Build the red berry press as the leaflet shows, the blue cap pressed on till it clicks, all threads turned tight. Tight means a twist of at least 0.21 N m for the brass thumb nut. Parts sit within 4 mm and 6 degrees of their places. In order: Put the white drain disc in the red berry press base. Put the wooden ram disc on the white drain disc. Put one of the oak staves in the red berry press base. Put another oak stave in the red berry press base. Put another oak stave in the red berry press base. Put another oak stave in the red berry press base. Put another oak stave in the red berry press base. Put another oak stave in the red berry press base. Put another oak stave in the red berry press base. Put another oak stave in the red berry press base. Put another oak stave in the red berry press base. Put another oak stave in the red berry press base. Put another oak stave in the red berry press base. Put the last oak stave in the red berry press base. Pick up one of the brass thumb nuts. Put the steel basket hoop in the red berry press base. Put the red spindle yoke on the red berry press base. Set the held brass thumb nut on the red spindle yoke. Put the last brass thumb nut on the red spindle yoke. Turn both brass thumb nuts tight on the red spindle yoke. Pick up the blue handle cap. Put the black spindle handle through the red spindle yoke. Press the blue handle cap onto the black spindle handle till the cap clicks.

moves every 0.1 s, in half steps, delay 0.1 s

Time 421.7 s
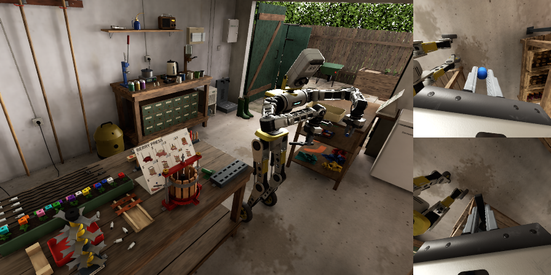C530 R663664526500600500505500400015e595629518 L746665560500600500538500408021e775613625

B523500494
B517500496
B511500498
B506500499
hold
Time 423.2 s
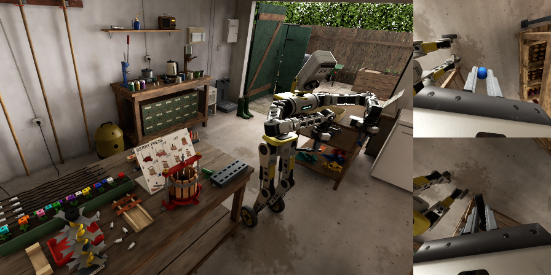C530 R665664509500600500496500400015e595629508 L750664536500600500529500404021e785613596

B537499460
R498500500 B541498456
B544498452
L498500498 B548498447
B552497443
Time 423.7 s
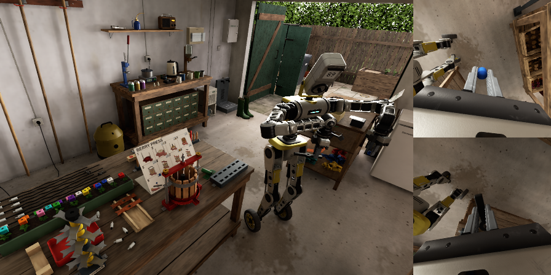C530 R656664491500600500480500402015e587629501 L745664504500600500513500401021e789613556

B555497440
L498502498 B558497437
B561496433
B564495430
B566495427
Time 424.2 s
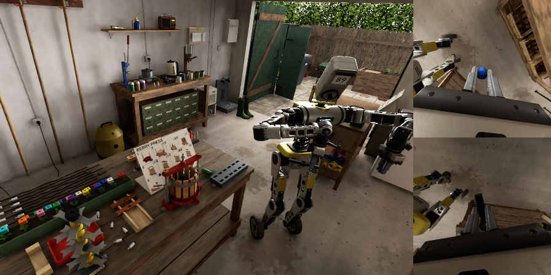C530 R642664471500600500460500408015e577629496 L731664464500600500493500400021e786613511

B568496425
B570495423
B572495421
B574495419
B575495418
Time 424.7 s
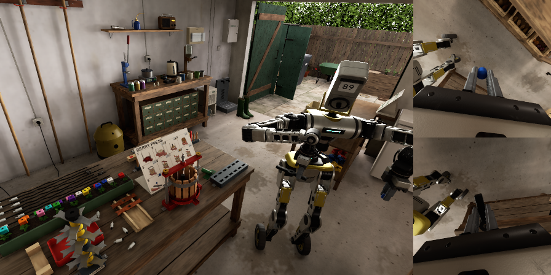C530 R613664447500600500434500425015e558629490 L696664413500600500462500407021e759613434

B576494418
B576494417
B576494417
B576494417
B576494417
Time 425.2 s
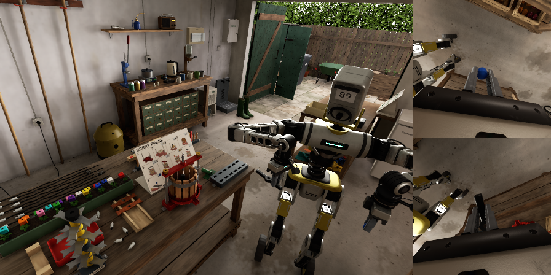C530 R578664433500600500414500449015e539629491 L647665375500600500436500424021e714613377

B575494417
B574494418
B573495420
B571495422
B570495424
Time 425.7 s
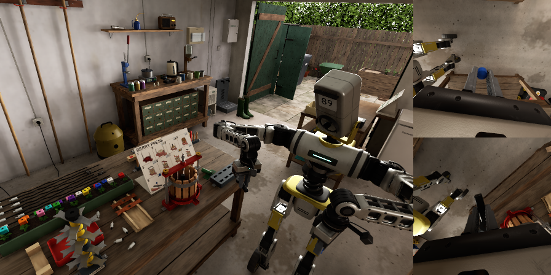C530 R542664431500600500403500478015e522629498 L590664355500600500416500447021e654613336

B568495426
B566496428
B563496431
B560496434
B557496437
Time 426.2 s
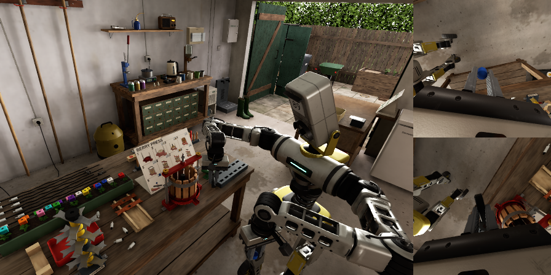C530 R510664438500600500400500504015e509629508 L537665352500600500404500471021e594613317

B554497440
B551498444
B547498448
B543498453
B539498457
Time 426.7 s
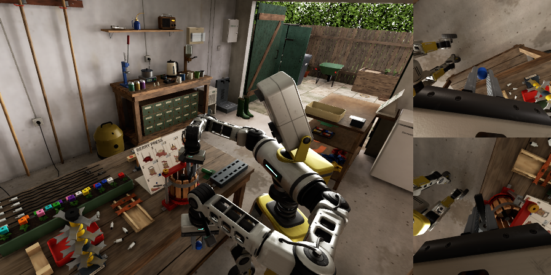C530 R489664448500600500403500524015e503629516 L499665359500600500400500490021e554613313

L502498500 B536499461
B531499466
R500500498 B527500471
L502500500 B522500476
B518500480
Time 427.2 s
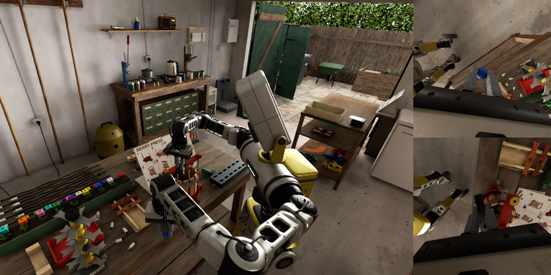C530 R476664458500600500407500537015e499629523 L473664368500600500400500504021e522613315

B513499485
L502500498 B509500491
B504500496
B501500495
B499500486
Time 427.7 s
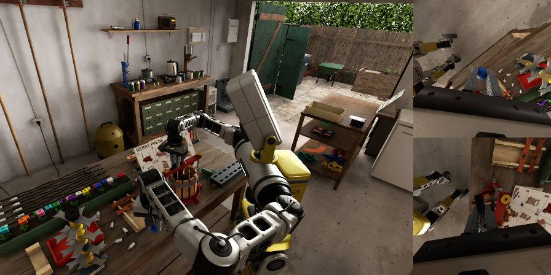C530 R471664462500600500409500541015e497629525 L464665372500600500400500509021e510613317

B500500473
L500498504 B500500460
B500500450
R500500502 L498500502 B500500441
L500500502 B500500433
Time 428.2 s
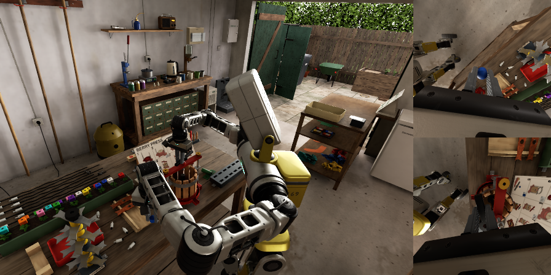C530 R478664475500600500415500553015e515629536 L459664387500600500402500522021e495613328

R500500502 B500500427
B500500423
B500500421
B500500422
B500500425
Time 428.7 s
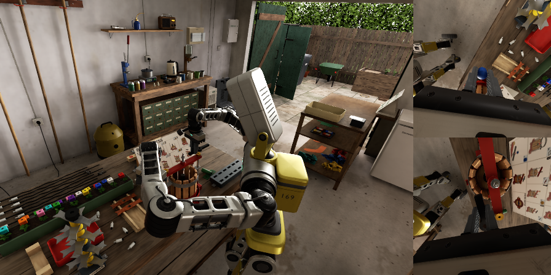C530 R495664496500600500431500573015e543629546 L454664416500600500411500546021e476613347

B500500429
B500500435
B500500443
B500500453
B500500464
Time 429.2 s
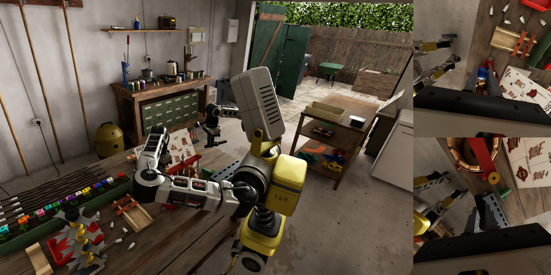C530 R518664514500600500453500588015e580629548 L457664448500600500427500568021e459613378

L498500498 B500500476
R498498498 B500500488
L498500496
R498500498
hold
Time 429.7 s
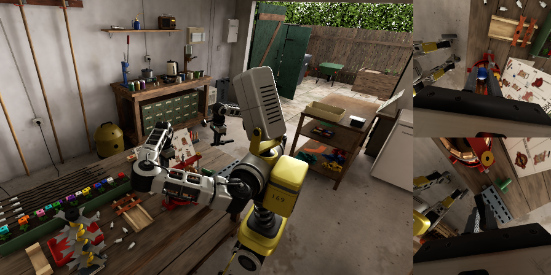C530 R524664517500600500459500591015e585629548 L459664454500600500431500572021e457613382

hold
R468498495500496500500e472486497 L488500480e500498500
R434494488500490500500e438478492 L473500459e499506460
R408492482500486500500e414482484 L461500441e501508442
R399492478500484502500 L456502435
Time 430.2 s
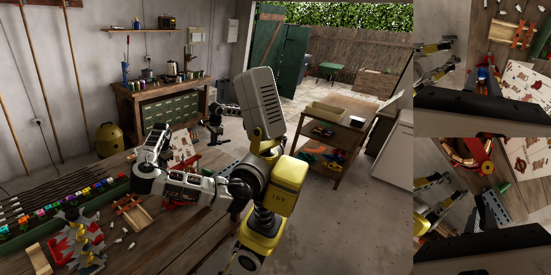C530 R514664515500600500455501589015e573626546 L455664449500600500431500572021e457614375

R397492474500482502500 L463500443
R395492469500482502500 L473500457
R397492460500484502500 L485500476
R401492454500484502500
R407492446500482502500
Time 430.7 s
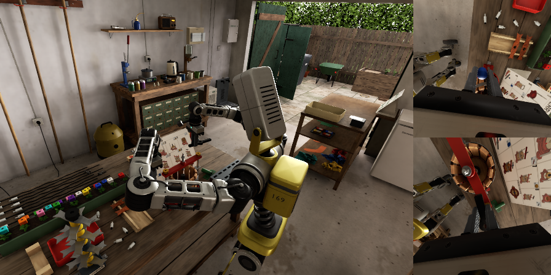C530 R490662508500600499442501582015e553624538 L448664437500600500431500572021e458616366

R411492440500482502500
R412492434500484502500e424478422
R418494434500484502500
R437504448500488502500
R459516467500492502500
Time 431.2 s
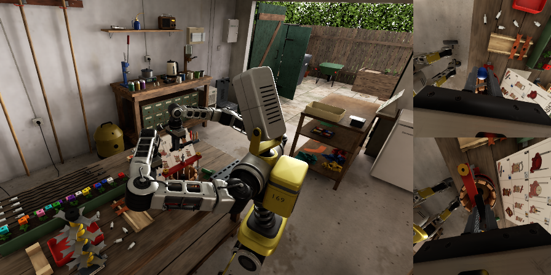C530 R466660492500600499430501572015e531620518 L448665437500600500431500572021e458616366

R480514486
R494506496
hold
hold
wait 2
R520500498
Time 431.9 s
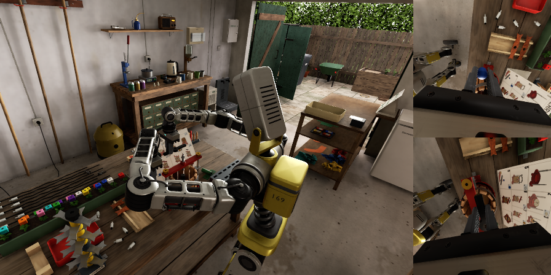C530 R460662488499600499428500569015e527621512 L448664437500600500431500572021e458616366

R542502497
R552504497
R548508497
R528516497
R510524500
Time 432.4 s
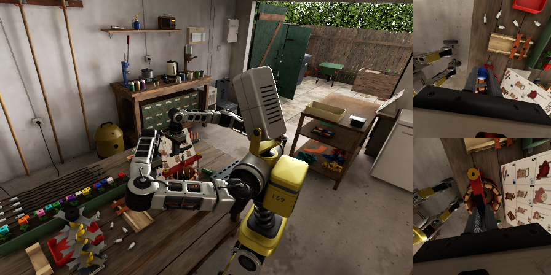C530 R471664487499600499428500569015e533624521 L448664437500600500431500572021e458616366

R500526500
R500526500
R500526500
R500526500
R500516500
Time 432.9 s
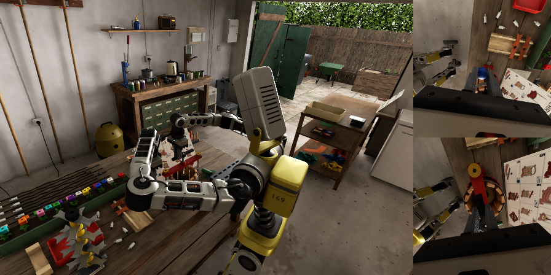C530 R471670487499600499428500569015e534627521 L448664437500600500431500572021e458616366

hold
hold
R500502500500500500519
hold
hold
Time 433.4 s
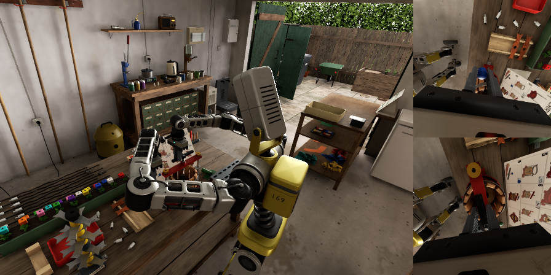C530 R471672487499600499428500569034e534628521 L448664437500600500431500572021e458616366

hold
R502482500
R508454500500504500500
R524440497500514500500e510466510
R550450495500526500500e529466527
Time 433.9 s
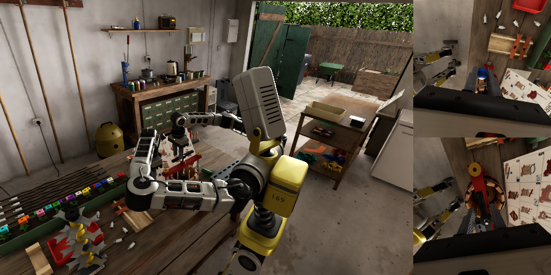C530 R472666487499600499430500571034e534626522 L448664437500600500431500572021e458616366

R568464492500534500500e541464537 L506498514
R574472492500536500500e545466537 L519494538
R572478492498538500500 L533488561
R572488492498538498500 L542486577500498500500
R572500492500538498500 L544486587
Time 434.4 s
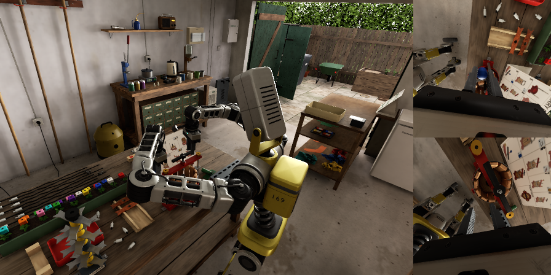C530 R492657484498600499459500591034e545618531 L454662449500600500431500572021e457614377

R572510492500538500500 L546486589500498500500e508478586
R572520492500538500500 L548486587
R574528494498536498500 L546486587502498500500
R566530494498534498500 L546486587502498500500
R552524495500528500500 L546486587
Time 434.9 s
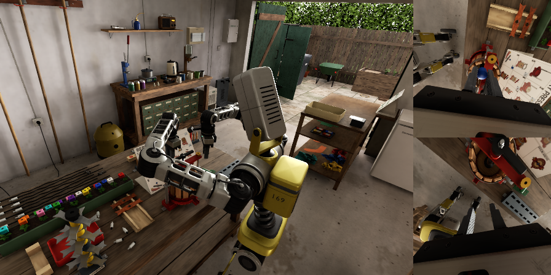C530 R511663482498600500491500600034e555620538 L466659473500600500429500571021e461610401

R534516495500518500500 L546486587500498500500
R516506498500508498500 L546486587
L540494575
L527510551
L513516526
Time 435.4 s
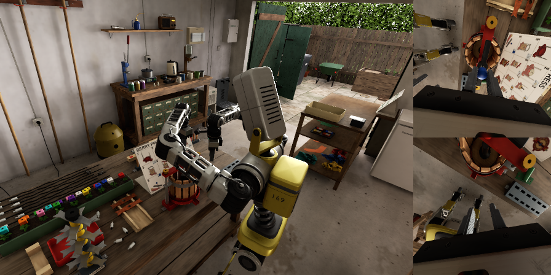C530 R515665482499600500500500600034e557620540 L477656492500600500429501570021e470609419

L504510510
L500502502
hold
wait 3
L500498498
hold
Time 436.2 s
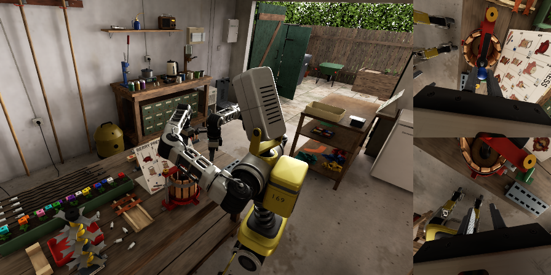C530 R515665482499600500499500600034e557620540 L478658494500600500429500570021e472610422

hold
hold
L498514498
L496528494
L498534494
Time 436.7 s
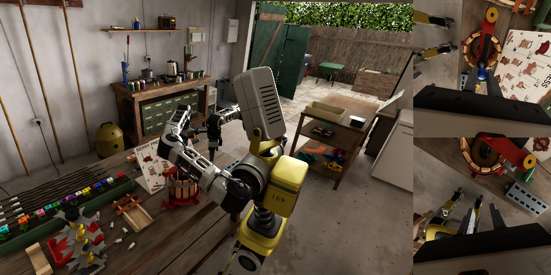C530 R515665482499600500499500600034e557620540 L477661493500600500429500570021e471611422

L500532498
L500532500
L500528500
L500518500
hold
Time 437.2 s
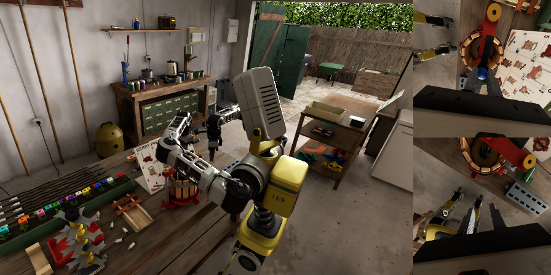C530 R515665482499600500499500600034e557620540 L477668493500600500429500570021e470614421

L500504500
hold
hold
L500510500
L500516500
L500518500
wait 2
L500506498
L500496498
